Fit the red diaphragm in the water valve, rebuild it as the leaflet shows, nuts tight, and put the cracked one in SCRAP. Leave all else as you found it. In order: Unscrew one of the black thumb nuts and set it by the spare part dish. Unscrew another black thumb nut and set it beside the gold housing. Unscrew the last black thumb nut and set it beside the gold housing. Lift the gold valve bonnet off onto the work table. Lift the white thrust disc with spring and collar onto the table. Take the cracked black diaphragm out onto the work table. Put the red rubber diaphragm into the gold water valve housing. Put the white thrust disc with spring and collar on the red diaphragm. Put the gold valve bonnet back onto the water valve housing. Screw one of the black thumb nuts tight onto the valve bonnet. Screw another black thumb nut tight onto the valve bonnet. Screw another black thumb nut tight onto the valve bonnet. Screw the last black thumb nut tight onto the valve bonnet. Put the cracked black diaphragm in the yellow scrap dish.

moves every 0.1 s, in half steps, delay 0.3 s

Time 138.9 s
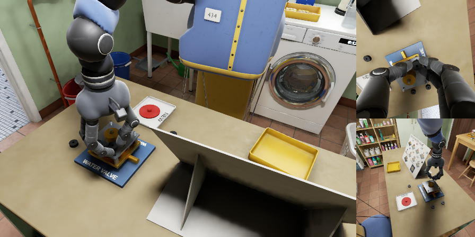C541 R465607351500600500418500443014t500481676i515517678m485518678e430466443

R470500440500566500500i500491497m500491497e477568457
R462510426500580500500e494562450
R465524429501592502500e502564447
R475546447500596503500e494572450
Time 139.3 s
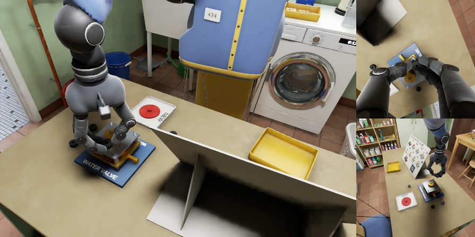C541 R462602345500600500406500466014t500481676i515517679m485518678e421476441

R485572469500596503500e483582458
R494588487498592501500e474586467
R499590498498582501500
R503574500497566502500
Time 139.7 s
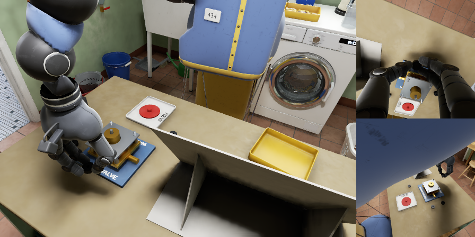C541 R454608331501600501405500531014t500481676i515517678m485518678e419489431

R504548502498546501500
R504524502498526501500
R501508502498510501500
R503500500t500509496i500493497m500493497
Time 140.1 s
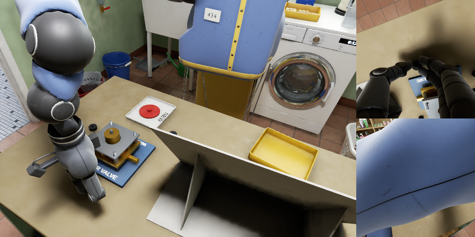C541 R453627329501600501440500580014t500481676i515517678m485518678e414505426

R503498500t500508497i500495498m500494498
hold
Ri500494498
Rt500504499i500497499m500497499
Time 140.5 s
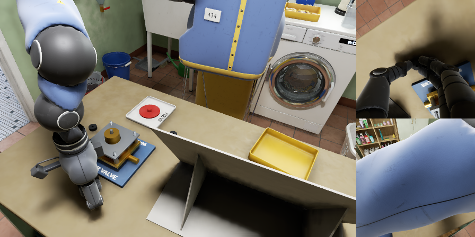C541 R453631329500600500450500587014t500481676i515517678m485518678e413509426

Rt500501500i500499500m500499500
Rt500499500i500501500m500501500
Rt500498500i500503500m500503500
Rt500497500i500504500m500504500
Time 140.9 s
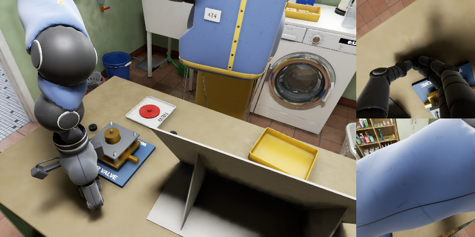C541 R453631329500600500450500587014t500481676i515517678m485518678e413509425

Rt500493500i500510500m500507500
Rt500485500i500519500m500515500
Rt500486500i500522499m500514500
Ri500519499
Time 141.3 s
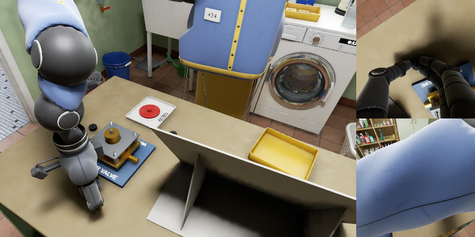C541 R453631329500600500450500587020t500478677i515519678m485521678e413509426

Ri500508499
Ri500498500
Ri500494501
R504488502500498500500
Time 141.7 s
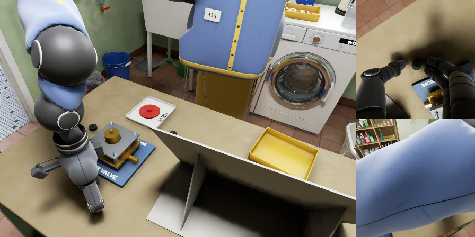C541 R453631329500600500450500587052t500463677i515540678m485535678e413509426

R504466502500494500500i500497500
R501440502500488500500i500498500
R501416502500480500500
R504400509500474500500e517440517
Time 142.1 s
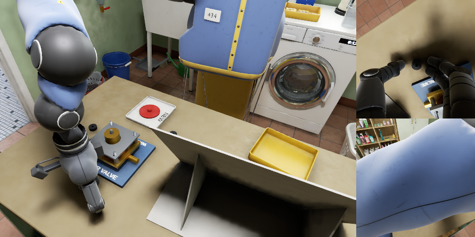C541 R453630329500600500449500586053t500462677i515538678m485536678e413508426

R509398523501472502500
R512408545501470502500
R518434573502468499500
R520460594502468499500
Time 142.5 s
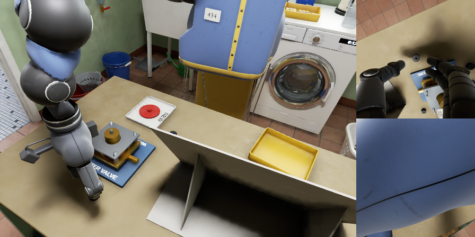C541 R453614330501600500438501579052t500462677i515537678m485536678e414498430

R521480603502472499500e462476561
R520492598503476500500
R520498584503480500500
R517504562502486499500
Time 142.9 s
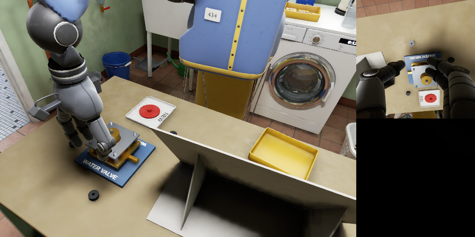C541 R456599344500600499421501562052t500462677i515536678m485536678e410487442

R509516537502492499500
R506520515
R503514505
hold
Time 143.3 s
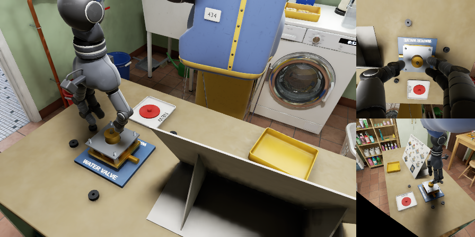C541 R460599362500600499413500549052t500462677i515536678m485536678e404484452

hold
hold
hold
hold
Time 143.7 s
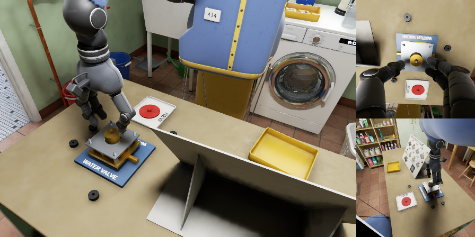C541 R460602364500600500412500548052t500462677i515536678m485536678e403486452

R506520501
R506542501
R504550502e497526482
R503540500
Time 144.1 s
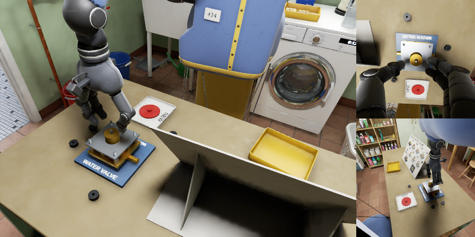C541 R460602364500600500412500548052t500462677i515536678m485536678e403486452

R504522502
hold
hold
hold
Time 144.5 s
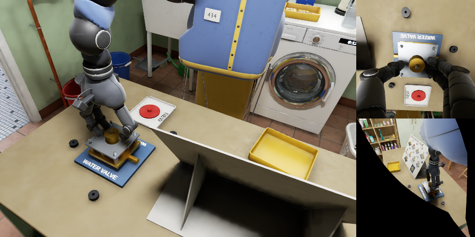C541 R461613364500600500412500548052t500462677i515536678m485536678e402490449

Rt500504500i500496500m500495500
Rt500512500i500488500m500488500
Rt500512500i500488500m500488500
Rt500503499i500497499m500497499
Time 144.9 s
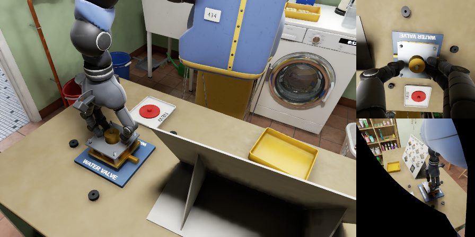C541 R461613364500600500412500548052t500462677i515536678m485536678e402491449

Rt500506498i500494498m500495498
Rt500513495i500489496m500489496
Rt500518494i500486496m500486496
R503492500t500516494i500486496
R503486500t500517494i500485496m500485496
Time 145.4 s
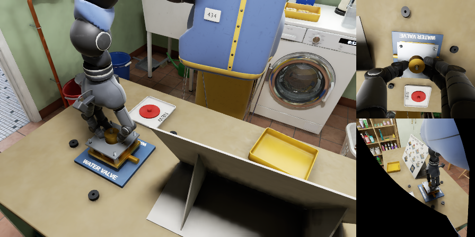C541 R461613364500600500412500548032t500473676i515528678m485527678e402491449

R503476500
R503468500
R504456502
R504444502
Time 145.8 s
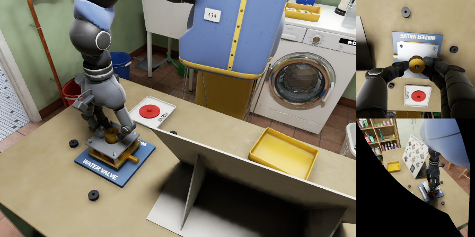C541 R461612364500600500412500548030t500474676i515527678m485526678e402490449

R503436500
R501436502
R501446509e506476515
R495454518e501478522
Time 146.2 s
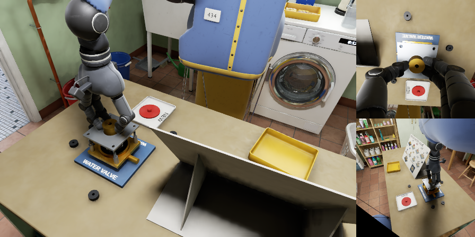C541 R461603364500600500412500548030t500474676i515526678m485525678e403487452

R490472541e484490536
R482486564e467502550
R474494587e455508568
R470494600e449510580
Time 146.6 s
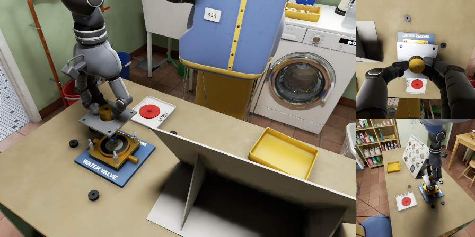C541 R460593367500600500412500548030t500474676i515526678m485525678e403481456

R469494608e448514589
R467494606e451516591
R469494608e452520595
R469496605e457524594
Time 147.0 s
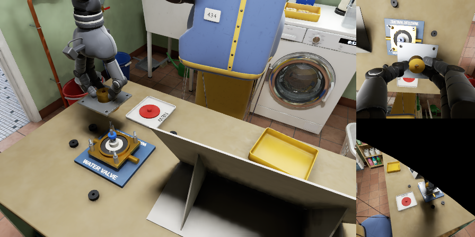C541 R454593386500600499412501548030t500474676i515526678m485525678e394482472

R470504597e461530587
R474518582e465536571
R485544555e471540538
R493570532e476546505
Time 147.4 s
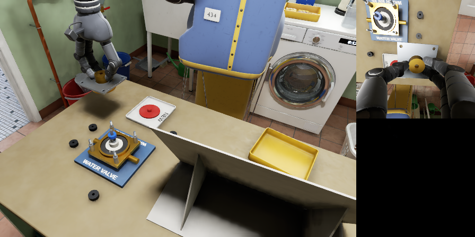C541 R447593406500600499412501548030t500474676i515526678m485525678e384485493

R499588513e480548485
R501596504e483550475
R502580503e485546476
R504558502e488534484
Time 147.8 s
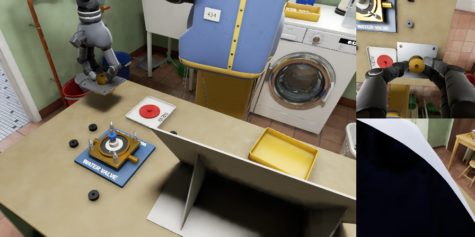C541 R443605419500600500412500548030t500474676i515526678m485525678e378494502

R502532503
R504512502
hold
hold
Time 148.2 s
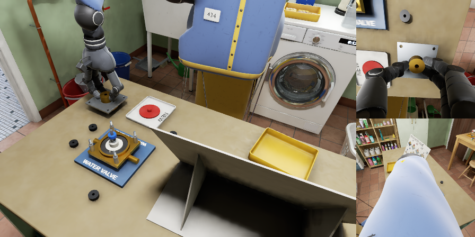C541 R443623420500600501412500548030t500474676i515526678m485525678e375502496

R503498500t500513496i500489497m500489497
Rt500504499i500496499m500496499
Rt500499500i500501500m500501500
Rt500498500i500502500m500502500
Rt500497500i500503500m500503500
Rt500496500i500504500m500504500
Rt500491500i500509500m500510500
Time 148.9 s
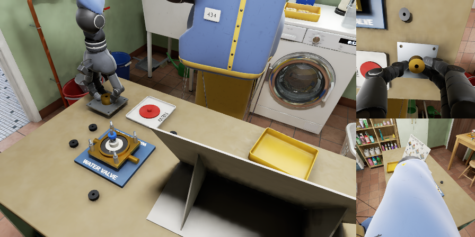C541 R443624420500600500412500548032t500473676i515527678m485526678e375503495

Ri500507500m500508500
Rm500505500
Ri500501500
R501496502
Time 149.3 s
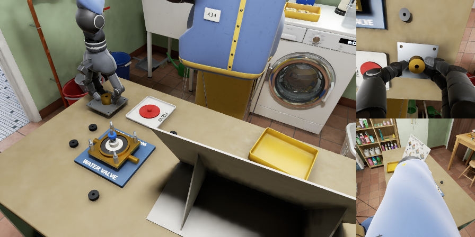C541 R443624420500600500412500548042t500467676i515532678m485532678e375503495

R501484502
R503468500
R506446501
R504432502e507472527
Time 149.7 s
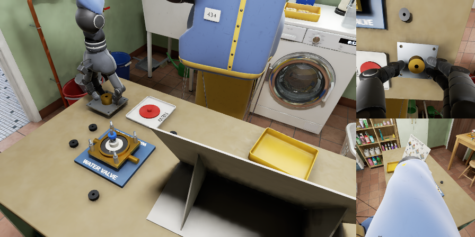C541 R443624420500600500412500548052t500462676i515537678m485536678e375503496

R501436502e509472523
R503452500
R502474499
R502490499
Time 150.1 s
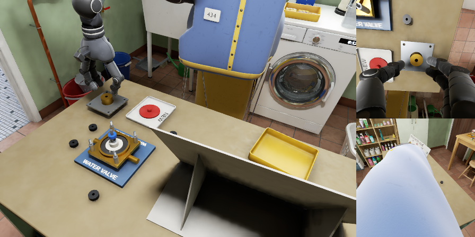C541 R443612420500600499412500548052t500462676i515537678m485536678e376499500

hold
hold
Rt500499501
Rt500492503i500508502m500508502
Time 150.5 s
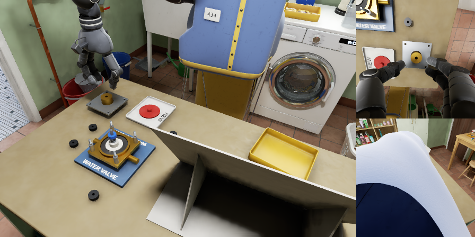C541 R443608420500600500412500548052t500462676i515537678m485536678e377496501

Rt500475505i500525504m500525504
Rt500458503i500540503m500537503
Rt500459499i500540499m500544498
Rt500469495i500530496m500532496
Rt500485495i500517496
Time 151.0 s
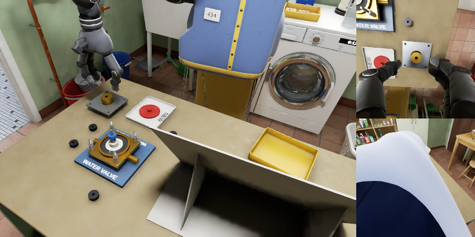C541 R443608420500600500412500548084t500446681i515552682m485552682e377496501

Rm500506498
Rt500498499
R504494502t500504500i500497500m500496500
R504478499t500513500i500488500m500488500
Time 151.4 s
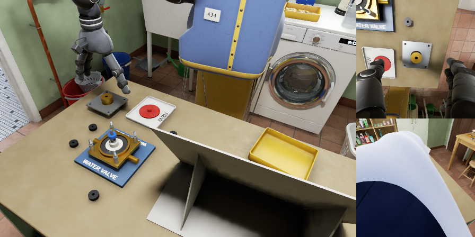C541 R443608420500600500412500548152t500409677i515589679m485590679e377496501

R505464494
R512468475t500510499i500490499m500490499
R518480453t500507499i500490499m500490499e520480459
R523492435t500506500i500490500m500490500e526478443
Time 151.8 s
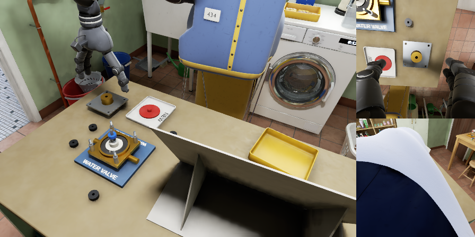C541 R443605419500600500412500548142t500417677i515582679m485582679e377495502

R527496427t500506500i500489500m500489500
R528498426t500506500i500488500m500488500
R528496429t500507500i500489500m500489500
R528496429t500508500i500489500m500489500
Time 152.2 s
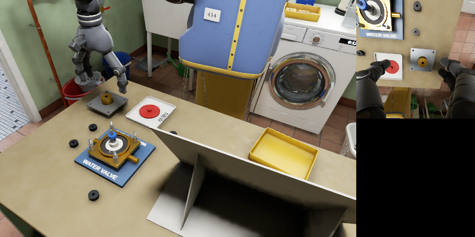C541 R447602408500600501412500548121t500426677i515569678m485570678e382490493

R527496427t500508500i500488500m500488500e533492435
R527498427t500509500i500488499m500488499e534492437
R528498426t500509500i500488493m500488493
R528498426t500509500i500488487m500488487
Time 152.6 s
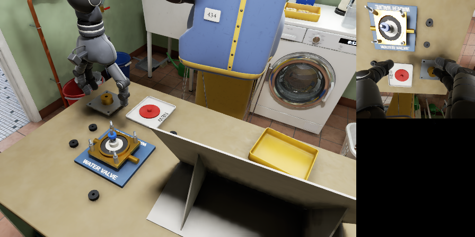C541 R452602392500600501412500548098t500435677i515556678m485556678e388487478

R527498427t500509500i500488484m500488484
R526496433t500510496i500489489m500489489
R523500442t500512490i500490494m500490494
R515510462t500512485i500497498m500497498e520506466
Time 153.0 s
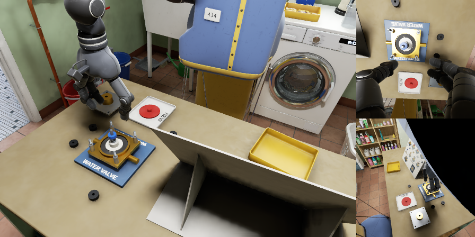C541 R457602375500600501412500548071t500446677i515539669m485539669e396485463

R509518481t500512486i500496499m500496499
R504514495t500510491
R503506500t500508496
Rt500503501i500499500m500499500
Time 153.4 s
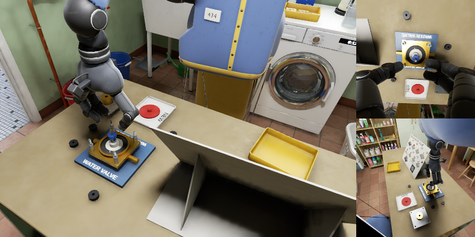C541 R461603364500600501412500548045t500461665i515529660m485529660e403486452

Rt500496504i500497499m500497499
Rt500502500i500499500m500499500
hold
hold
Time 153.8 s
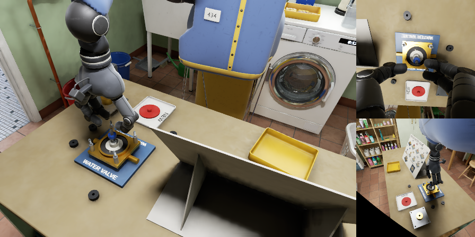C541 R461605364500600500412500548035t500470659i515527660m485527660e403487451

hold
R503518500
R503540500
R500560500
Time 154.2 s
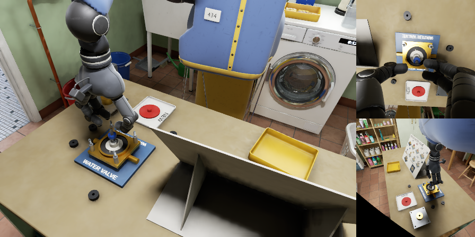C541 R461605364500600500412500548032t500471659i515526660m485526660e403487451

R503570500
R504560502
R502542503e498524487
R502520503
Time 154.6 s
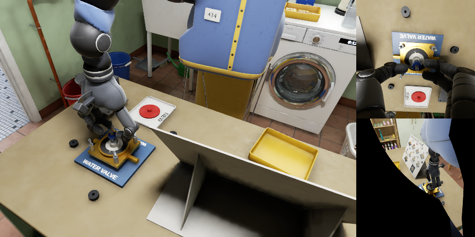C541 R461615364500600500412500548032t500472659i515526660m485526660e402491449

hold
hold
hold
Rt500504500i500496500m500496500
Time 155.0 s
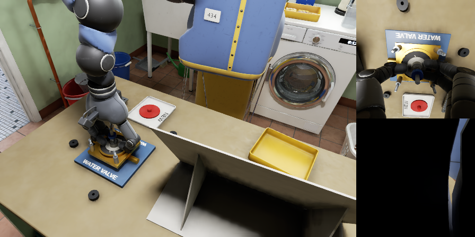C541 R461624364500600500412500548032t500472659i515526660m485526660e401497446

Rt500511500i500488500m500488500
Rt500511500
Rt500509500i500495500m500495500
Rt500497499i500500499m500500499
Rt500499497i500498498m500498498
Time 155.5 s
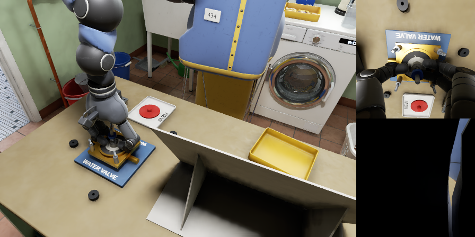C541 R461624364500600500412500548024t500476659i515522660m485522660e401497446

Rt500501496i500495497m500496497
Rt500504497m500496498
Rt500505499i500495499m500495499
Rt500505499
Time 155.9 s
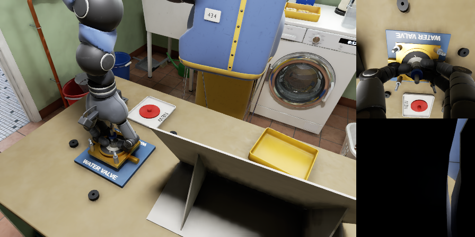C541 R461624364500600500412500548018t500478658i515519660m485518660e401497446

R503496500
R503490500t500505498i500495498m500495498
R503484500
R503476500
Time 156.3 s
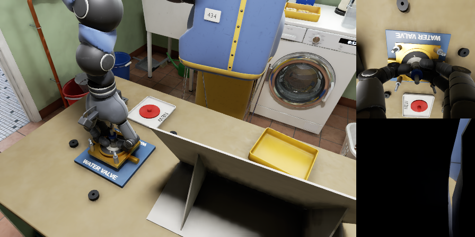C541 R461624364500600500412500548016t500479658i515517660m485517660e401497446

R503468500
R503458500
R501450502
R499446498
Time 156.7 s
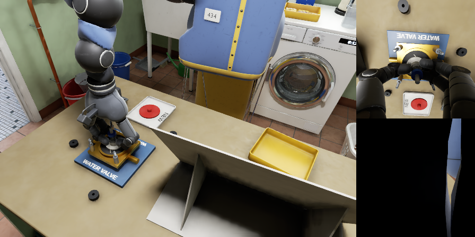C541 R461621364500600500412500548015t500479658i515517660m485517660e401495447

R491452491
R474468474e509488499
R457486457e509498489
R438496441e509508481
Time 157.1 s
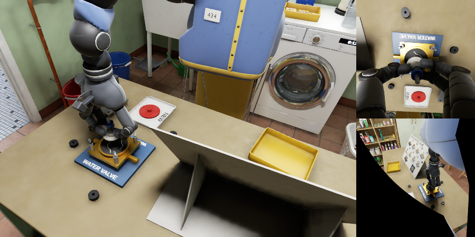C541 R460611364500600500412500548015t500479658i515517660m485517660e402491450

R426500430
R425502428
R428508433
R442528446
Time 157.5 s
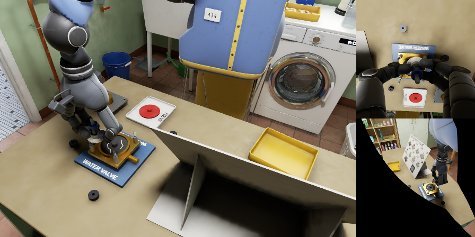C541 R451607355501600500412500548015t500479658i515517660m485517660e403489448

R460552464
R480578482e498546470
R495592493t500504499i500494497
R503584500e485560479
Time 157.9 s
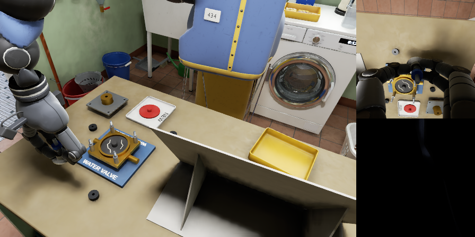C541 R435611340501600501412501548015t500479658i515517660m485517660e406494442

R504568502e477570485
R502538503e481552491
R502516503e492526496
Re499512496
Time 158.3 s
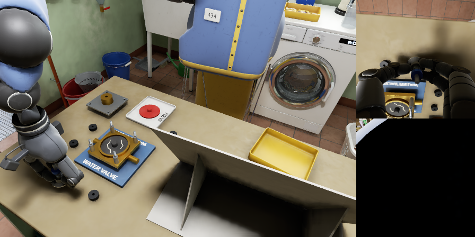C541 R432629338501600501412500548016t500479658i515517660m485516660e404504437

hold
hold
hold
R503498500
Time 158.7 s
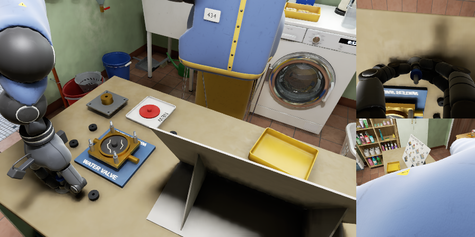C541 R432635338500600500412500548016t500479658i515517660m485516660e402510436

Rt500504498i500496498m500496498
Rt500501499i500499499m500499499
Rt500499500i500501500m500501500
Rt500498500i500502500m500502500
Rt500497500i500504500m500504500
Rt500495500i500505500m500505500
Ri500506500m500507500
Rt500499500m500505500
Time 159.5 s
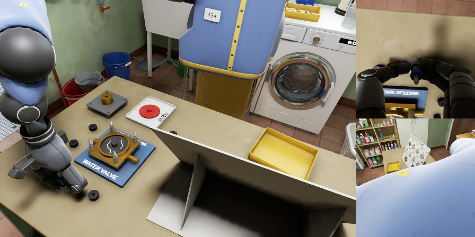C541 R432635338500600500412500548019t500477658i515518660m485518660e402510436

hold
hold
hold
R503488500
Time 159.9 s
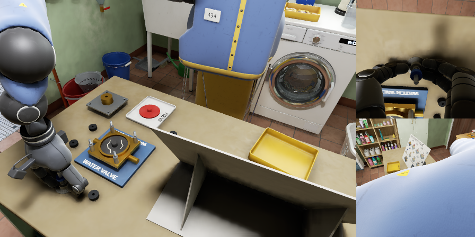C541 R432635338500600500412500548029t500473658i515524660m485525660e402510436

R503476500
R501458502
R502442503
R503430500
R503426500
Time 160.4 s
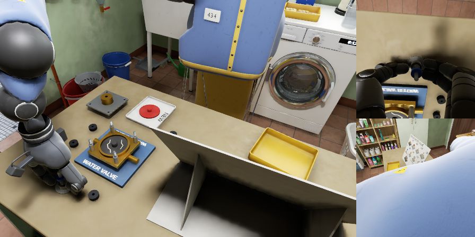C541 R432632338500600500412500548029t500474658i515525660m485525660e402509437

R503432500
R505440504
R518450515
R534458530
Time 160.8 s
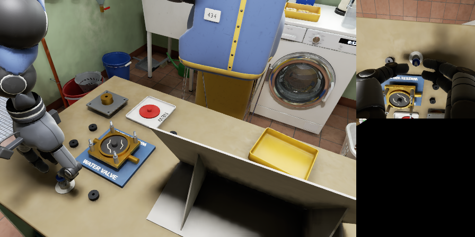C541 R432617338500600500412501548029t500474658i515525660m485525660e403502440

R555474550e495482518
R572488567e491486521
R582498574
R584498573
